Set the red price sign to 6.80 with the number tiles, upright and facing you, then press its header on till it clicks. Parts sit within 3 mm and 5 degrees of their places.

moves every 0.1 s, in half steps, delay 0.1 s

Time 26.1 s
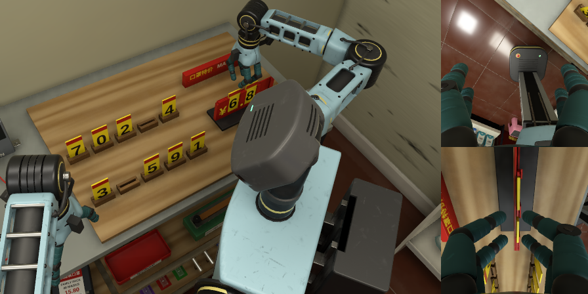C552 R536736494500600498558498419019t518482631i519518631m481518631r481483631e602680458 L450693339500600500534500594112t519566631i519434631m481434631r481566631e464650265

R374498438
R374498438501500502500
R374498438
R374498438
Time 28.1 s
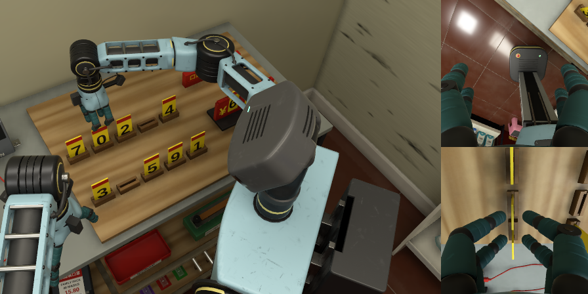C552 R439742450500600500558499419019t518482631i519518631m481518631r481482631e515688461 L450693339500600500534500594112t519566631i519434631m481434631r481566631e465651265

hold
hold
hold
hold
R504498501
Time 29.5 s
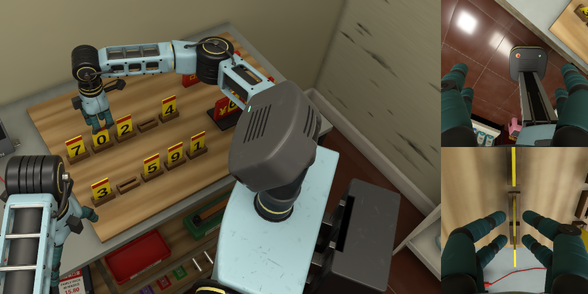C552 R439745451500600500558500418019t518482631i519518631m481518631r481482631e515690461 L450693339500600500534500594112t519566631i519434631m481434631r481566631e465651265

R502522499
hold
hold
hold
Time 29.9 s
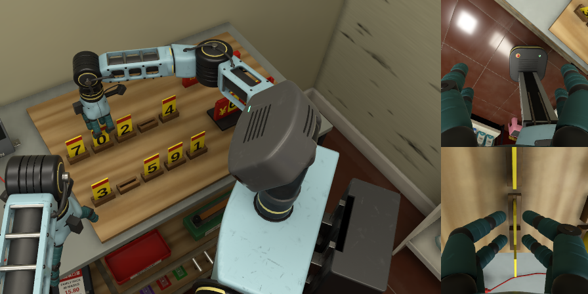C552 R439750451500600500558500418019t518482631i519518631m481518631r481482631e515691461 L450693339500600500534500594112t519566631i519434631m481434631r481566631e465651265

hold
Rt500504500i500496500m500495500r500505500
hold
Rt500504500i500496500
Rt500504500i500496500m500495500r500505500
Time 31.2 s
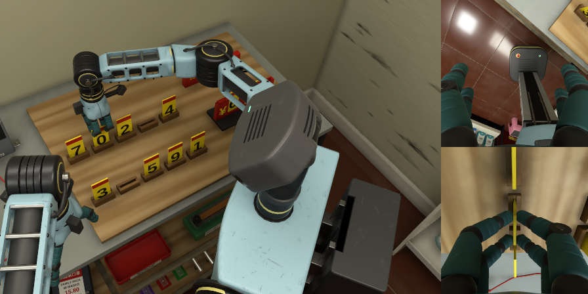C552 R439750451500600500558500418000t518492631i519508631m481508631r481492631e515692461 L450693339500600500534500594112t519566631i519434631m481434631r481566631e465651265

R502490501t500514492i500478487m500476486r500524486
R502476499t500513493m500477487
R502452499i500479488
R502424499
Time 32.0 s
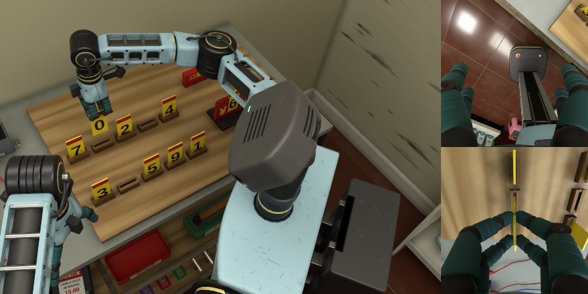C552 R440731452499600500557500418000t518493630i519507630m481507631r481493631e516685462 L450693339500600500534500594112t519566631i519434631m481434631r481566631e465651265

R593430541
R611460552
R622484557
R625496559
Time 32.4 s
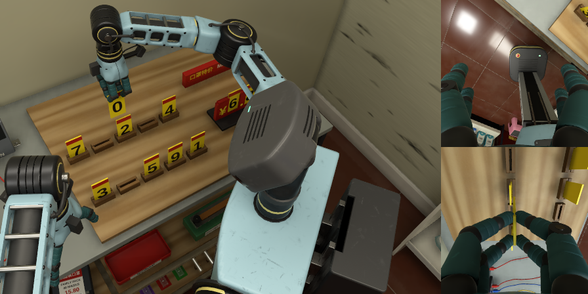C552 R455720458499600500557500418000t518493630i519507630m481507631r481493631e527681469 L450693339500600500534500594112t519566631i519434631m481434631r481566631e465651265

R626500558
R626500558
R626500558
R626500558
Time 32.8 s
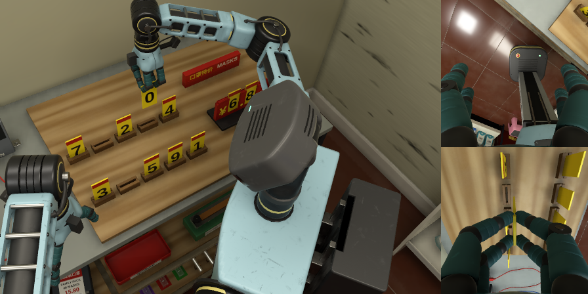C552 R478720470499600499557500418000t518493630i519507630m481507631r481493631e553682475 L450693339500600500534500594112t519566631i519434631m481434631r481566631e465651265

R626500558
R626498556
R626500556
R627500558
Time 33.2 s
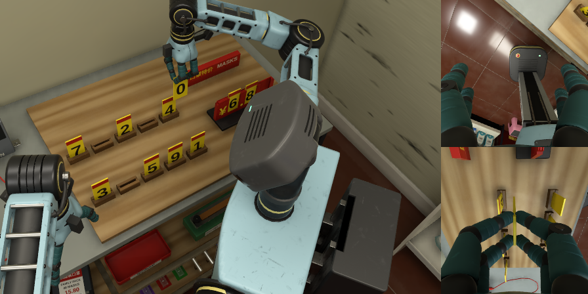C552 R496720478499600499557500418000t518493630i519507630m481507631r481493631e569682474 L450693339500600500534500594112t519566631i519434631m481434631r481566631e465651265

R626500558
R626498558e593502460
R626498556e586504456
R626498556e576508456
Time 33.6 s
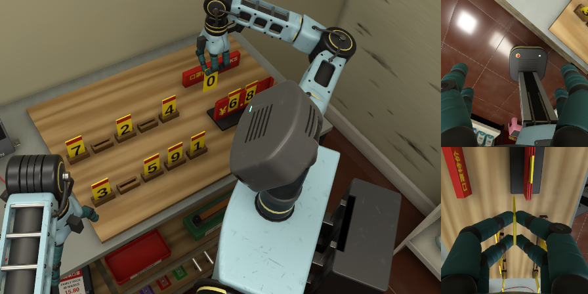C552 R517720488500600499558499418000t518493630i519507630m481507631r481493631e587681468 L450693339500600500534500594112t519566631i519434631m481434631r481566631e464651265

R626500556499500498500e568504454
R624500555e562490452
R622500555e553478454
R618498554e549468453
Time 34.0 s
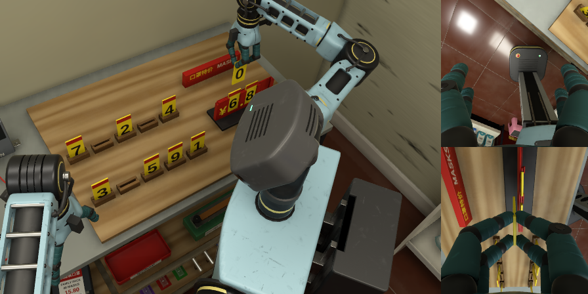C552 R538720498500600498558498418000t518493630i519507630m481507631r481493631e600682460 L450693339500600500534500594112t519566631i519434631m481434631r481566631e464651265

R605502548e537474462
R587510539
R561522526
R534528513
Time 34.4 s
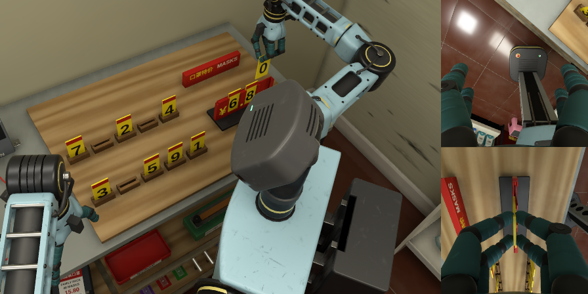C552 R555721506500600498558498418000t518493630i519507630m481507631r481493631e607678453 L451693339500600500534500594112t519566631i519434631m481434631r481566631e464651265

R515524504
hold
R503504497
hold
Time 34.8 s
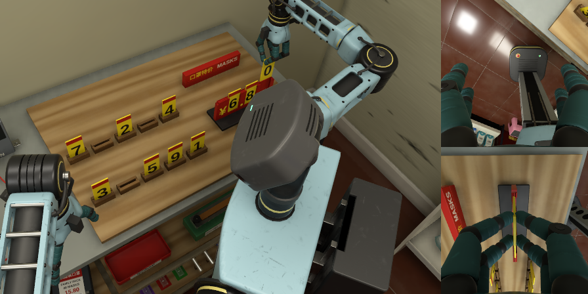C552 R558725508501600498558498418000t518493630i519507630m481507631r481493631e608678452 L450693340500600500534500594112t519566631i519434631m481434631r481566631e464651265

hold
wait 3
R501498496
R499498496
hold
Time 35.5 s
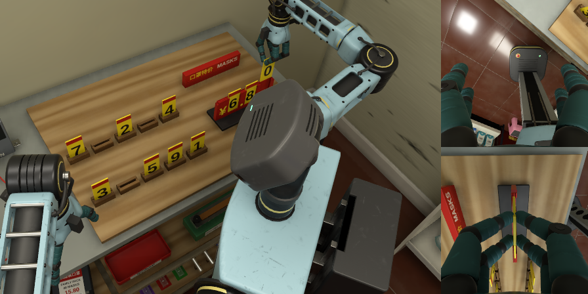C552 R558725508501600498558498418000t518493630i519507630m481507631r481493631e609678452 L450693340500600500534500594112t519566631i519434631m481434631r481566631e464651265

hold
hold
R501500496
R501502496
R501504496499500502500
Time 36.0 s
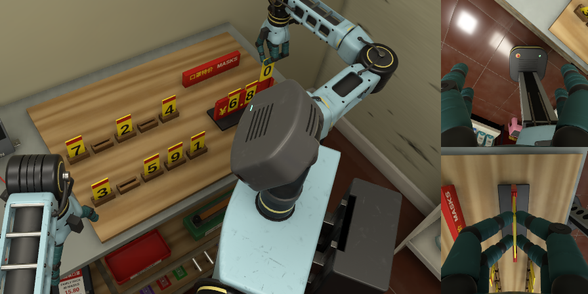C552 R558725508501600498558498418000t518493630i519507630m481507631r481493631e608678452 L450693340500600500534500594112t519566631i519434631m481434631r481566631e464651265

R501508496
R501512496
R501514496
hold
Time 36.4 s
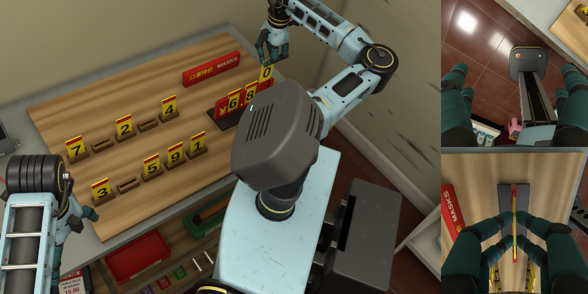C552 R558727507500600498558498418000t518493630i519507630m481507631r481493631e609678452 L450693339500600500534500594112t519566631i519434631m481434631r481566631e464651265

hold
Rt500512495
hold
hold
R501510498
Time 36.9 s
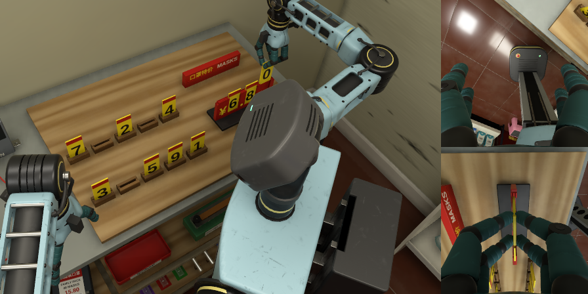C552 R558728507500600498558498418000t518493630i519507630m481507631r481493631e609678451 L450693340500600500534500594112t519566631i519434631m481434631r481566631e464651265

R501522498
R501540496
R501552496
R501558496e499512502
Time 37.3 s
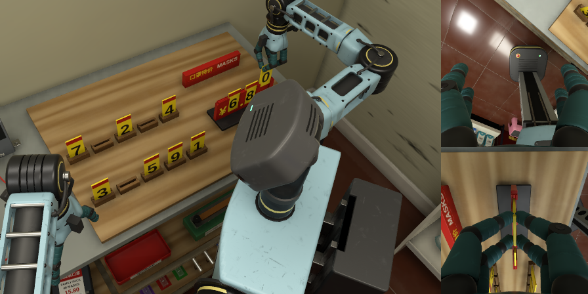C552 R558733507500600498558498418000t518493630i519507630m481507631r481493631e609678452 L450693340500600500534500594112t519566631i519434631m481434631r481566631e464651265

R501558496
R501548496
R501538496
R501524496
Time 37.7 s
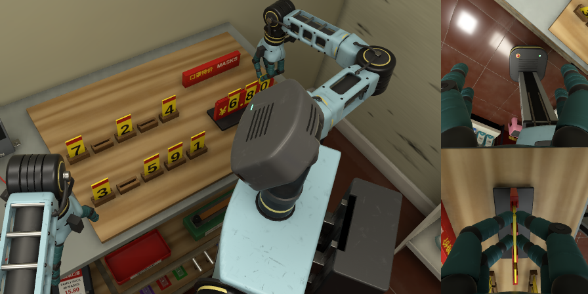C552 R558743507500600498558498418000t518493630i519507630m481507631r481493631e609679452 L450693340500600500534500594112t519566631i519434631m481434631r481566631e464650265

R501516496
hold
R501502498
hold
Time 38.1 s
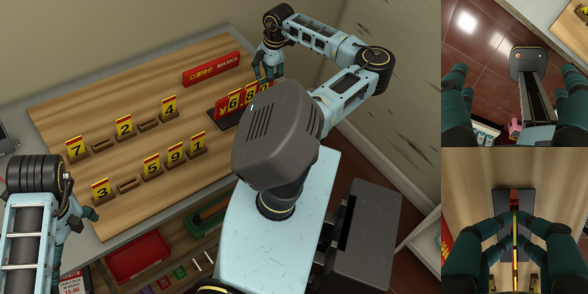C552 R558745507500600498557498418000t518493630i519507630m481507631r481493631e609680452 L451693339500600500534500594112t519566631i519434631m481434631r481566631e464650265

hold
R501498498t500509496i500484492m500482491r500518491
R501496498t500503498i500494497m500494497r500506497
R501484498t500499500i500501500m500501500r500499500
R498468499t500497500i500503500m500503500r500497500
R483450508t500495500i500505500m500505500r500495500
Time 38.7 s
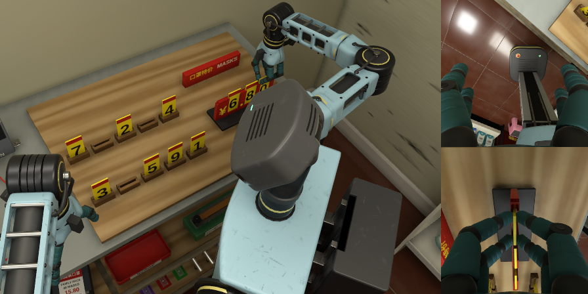C552 R558744507500600498558498418001t518492630i519509631m481509631r481491631e608679452 L450693340500600500534500594112t519566631i519434631m481434631r481566631e464650265

R464444520502500501500t500482501i500517500m500517500r500482500
R434456539t500484501i500520499m500520499e447506552
R411476555i500514500m500514500r500487500e427512566
R394490565i500505500m500505500e404516576
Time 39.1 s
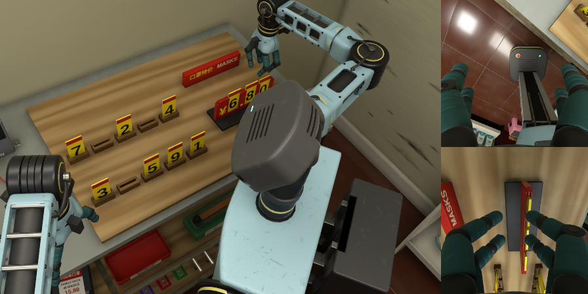C552 R551736512500600498558499418033t518476631i519525631m481525631r481477631e605679456 L451693339500600500534500594112t519566631i519434631m481434631r481566631e464651265

R387496568
R385500567
R390508566504500499500m500499500
R399526561
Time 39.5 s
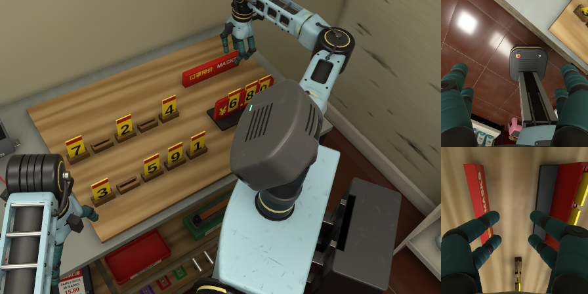C552 R532736524500600497558498418037t518474631i519527631m481527631r481474631e587681468 L450693340500600500534500594112t519566631i519434631m481434631r481566631e464651265

R415548550
R441564536
R465568522506500502500
R485558509
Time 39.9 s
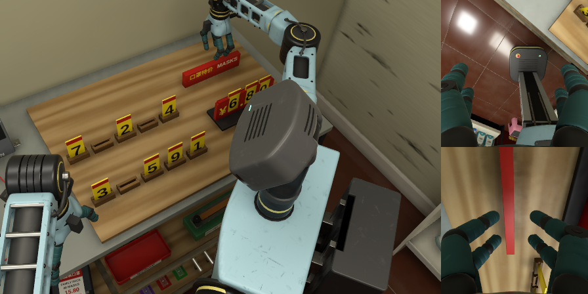C552 R518744532501600498558498418037t518474631i519527631m481527631r481473631e568685474 L450693340500600500534500594112t519566631i519434631m481434631r481566631e465651265

R496542501
R501524498
R502510499
hold
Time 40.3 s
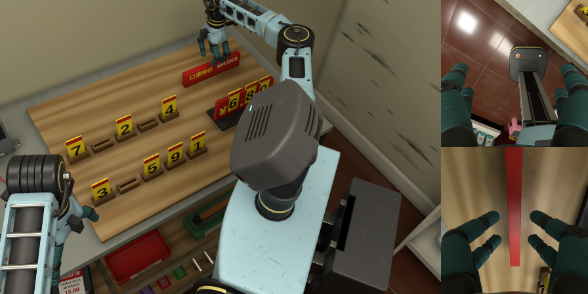C552 R517751533500600500558500418037t518474631i519527631m481527631r481473631e566686475 L451693339500600500534500594112t519566631i519434631m481434631r481566631e465651265

hold
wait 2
R501512498
R501526498
R502542499
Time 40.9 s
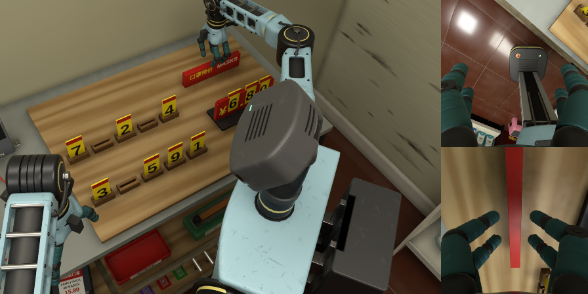C552 R517752533500600500558500418037t518474631i519527631m481527631r481473631e566686475 L450693339500600500534500594112t519566631i519434631m481434631r481566631e465651265

R502546499
R503540497
R503528497
hold
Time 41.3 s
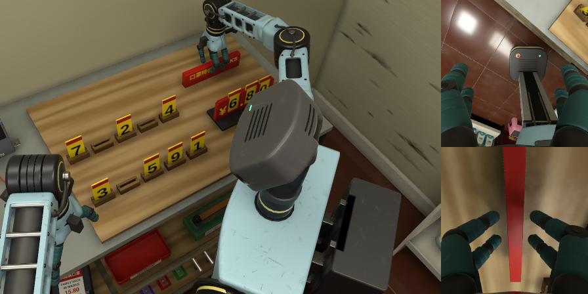C552 R517759534500600500558500418037t518474631i519527631m481527631r481473631e564688475 L450693340500600500534500594112t519566631i519434631m481434631r481566631e464651265

hold
hold
hold
R501498498t500505500i500495500m500495500r500505500
hold
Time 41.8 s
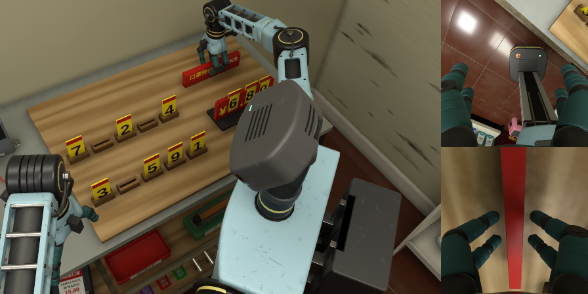C552 R517761533500600500558500418037t518474631i519527631m481527631r481474631e564689475 L450693339500600500534500594112t519566631i519434631m481434631r481566631e465651265

Rt500505500m500495500r500505500
Rt500505500i500496500m500495500r500505500
Rt500505500i500496500m500495500r500505500
Rt500505500i500496500m500495500r500505500
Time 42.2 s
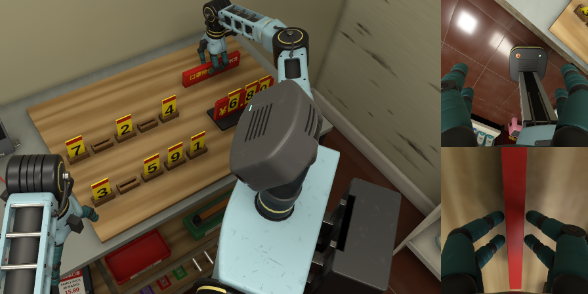C552 R517761534500600500558500418024t518481631i519521631m481521631r481480631e564689475 L450693339500600500534500594112t519566631i519434631m481434631r481566631e465651265

Rt500505500i500496500m500495500r500505500
Rt500505500i500496500m500495500r500505500
Rt500500499i500496500m500499500r500505500
Rt500505498i500494498m500492497r500507498
Rt500515493i500479491m500477489r500521490
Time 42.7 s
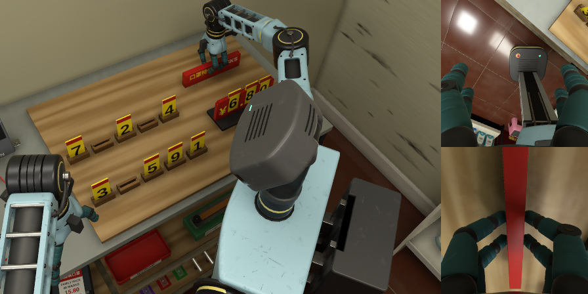C552 R517761534500600500558500418017t518484631i519518631m481518632r481484632e564689475 L450693339500600500534500594112t519566631i519434631m481434631r481566631e465651265

Rt500524488i500467481m500465480r500533480
R501490496t500525486i500464478m500462476r500536476
R501474496
R501446496t500524487r500535477
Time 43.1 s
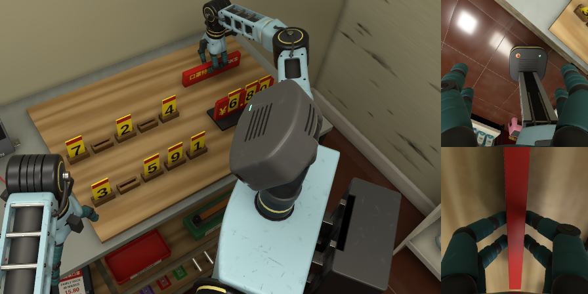C552 R517761533500600500558500418013t518487630i519516630m481516631r481486631e564689475 L450693340500600500534500594112t519566631i519434631m481434631r481566631e465651265

R502416499498500499500i500464478
R506392491t500523488
R513376481
R529380460
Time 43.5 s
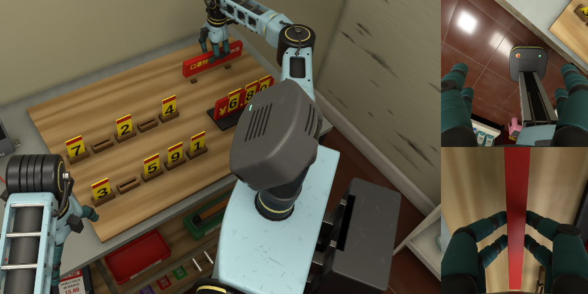C552 R517747533500600500558500418013t518487630i519516630m481516631r481486630e566686475 L450693340500600500534500594112t519566631i519434631m481434631r481566631e465651265

R548396434
R565424409499500498500
R577454394e612488457
R581478387e613496447
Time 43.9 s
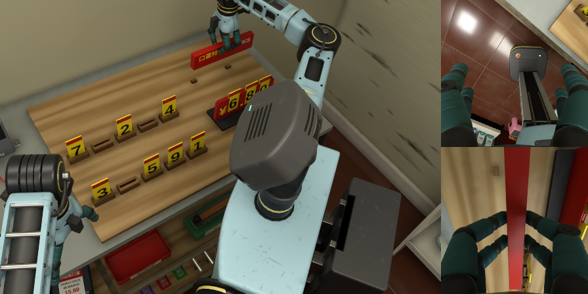C552 R525731522500600501558500418013t518487630i519516630m481516631r481486630e579682472 L450693339500600500534500594112t519566631i519434631m481434631r481566631e464651265

R579492386494500498500
R573500395
R563504409
R549508430
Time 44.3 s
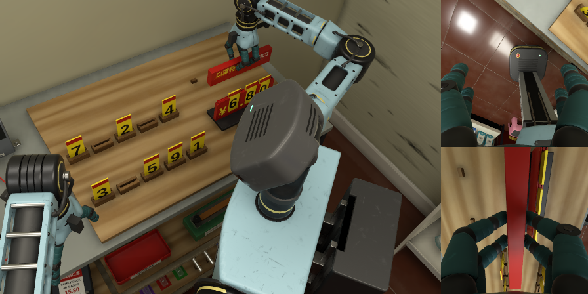C552 R538729504501600500558499418013t518487630i519516630m481516631r481486630e598681462 L451693339500600500534500594112t519566631i519434631m481434631r481566631e464651265

R532518455
R517520475496500499500
hold
R503504495
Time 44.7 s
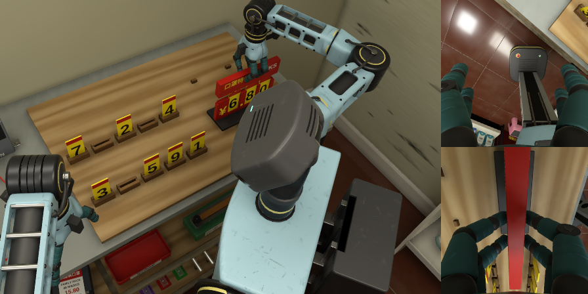C552 R543732497501600499558498418013t518487630i519516630m481516631r481486630e605680455 L450693339500600500534500594112t519566631i519434631m481434631r481566631e464651265

hold
hold
hold
R501502496
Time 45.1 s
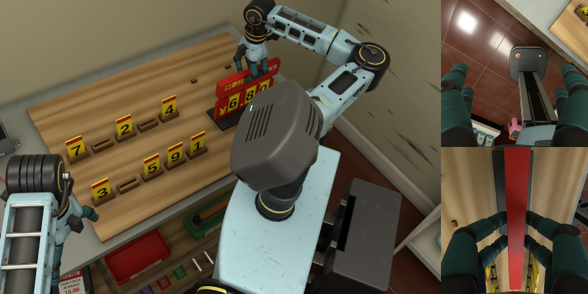C552 R543733497502600498558497418013t518487630i519516630m481516631r481486630e606680455 L450693339500600500534500594112t519566631i519434631m481434631r481566631e464651265

R499508498500498500500
R499518498
R501524498
R503522497e502508499
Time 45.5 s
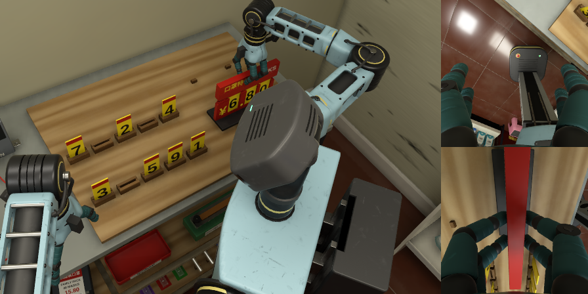C552 R543735497502600498558497419013t518487630i519516630m481516631r481486630e605680455 L450693340500600500534500594112t519566631i519434631m481434631r481566631e464651265

R503518497
R501514496
R501510498
R501506498t500522489i500464477
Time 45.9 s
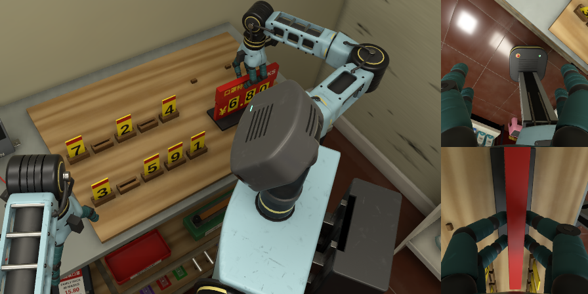C552 R543738497502600498558497419013t518487630i519516630m481516631r481486630e606681455 L450693339500600500534500594112t519566631i519434631m481434631r481566631e464651265

hold
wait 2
R501504496
R501510496
R501514496
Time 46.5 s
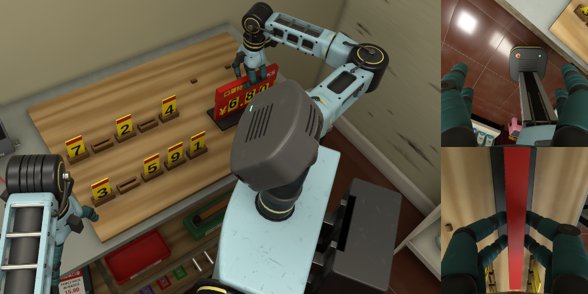C552 R543739497502600498558497419013t518487630i519516630m481516631r481486630e606681455 L450693339500600500534500594112t519566631i519434631m481434631r481566631e464651265

R501516498
R502518499
R502516499
Rt500524487i500465478
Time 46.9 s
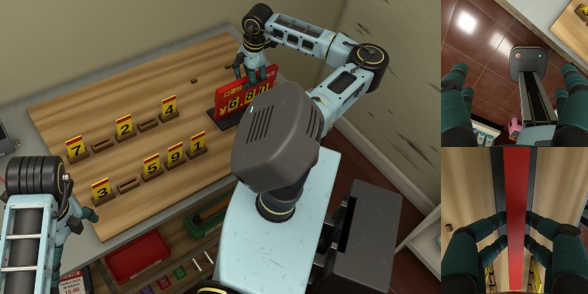C552 R543740497501600498558498419013t518487630i519516630m481516631r481486630e605681455 L450693339500600500534500594112t519566631i519434631m481434631r481566631e464651265

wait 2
R503508497
R503502497
R503498497
R503494497
hold
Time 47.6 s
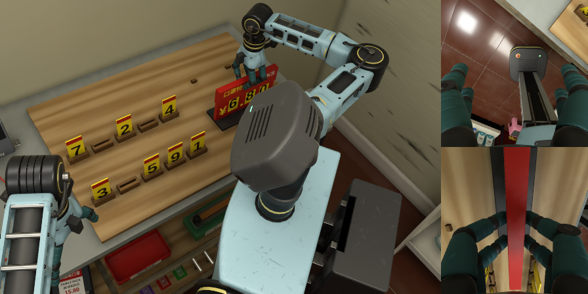C552 R543740497501600498558497419013t518487630i519516630m481516631r481486630e605681455 L450693339500600500534500594112t519566631i519434631m481434631r481566631e464651265

hold
hold
R501496496t500513495i500481492m500479491r500519491
Rt500501500i500501500m500501500r500501500
R501484496t500498500i500502500m500502500r500498500
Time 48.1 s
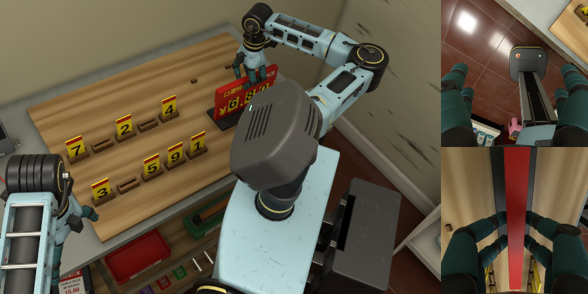C552 R543740497501600498558497419014t518486630i519517631m481516631r481486631e606681455 L450693340500600500534500594112t519566631i519434631m481434631r481566631e464651265

R503468497t500496500i500504500m500504500r500496500
R503442497t500490500i500509500m500509500r500490500
R503424497t500488500i500510500m500509500r500489500e495502505
R501420498t500492500i500506500m500506500r500492500
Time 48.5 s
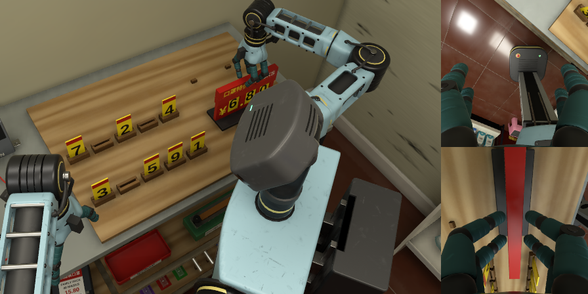C552 R543732497501600498558498419032t518477631i519525631m481524631r481477631e606680455 L450693339500600500534500594112t519566631i519434631m481434631r481566631e464651265

R501424498i500502500
R501440498
R501454498
R501472498t500500501
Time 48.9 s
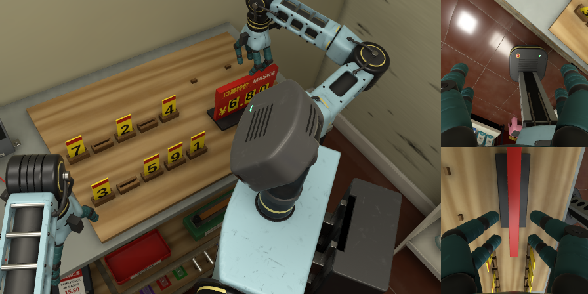C552 R543721497501600498558498419037t518473631i519527631m481526631r481473631e605680456 L450693340500600500534500594112t519566631i519434631m481434631r481566631e464651265

hold
R501496496
hold
hold
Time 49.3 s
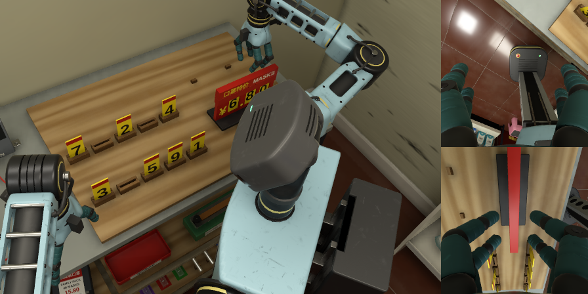C552 R543719497502600498558497419037t518473631i519527631m481526631r481473631e604680456 L450693339500600500534500594112t519566631i519434631m481434631r481566631e464651265

hold
hold
hold
hold
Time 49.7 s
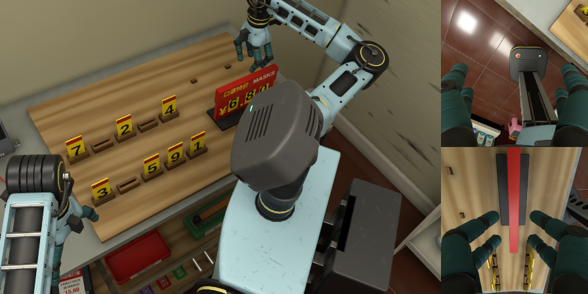C552 R543719497502600498558497419037t518473631i519527631m481526631r481473631e604680456 L450693339500600500534500594112t519566631i519434631m481434631r481566631e464651265

hold
hold
hold
hold
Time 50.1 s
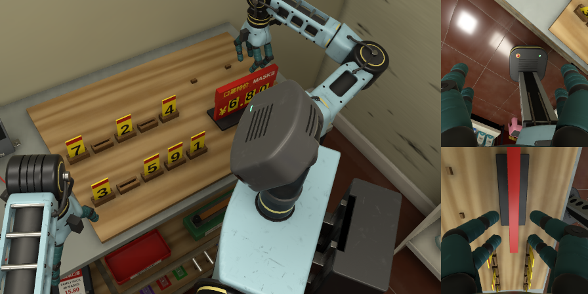C552 R543719497502600498558497419037t518473631i519527631m481526631r481473631e604680456 L450693339500600500534500594112t519566631i519434631m481434631r481566631e464651265

done
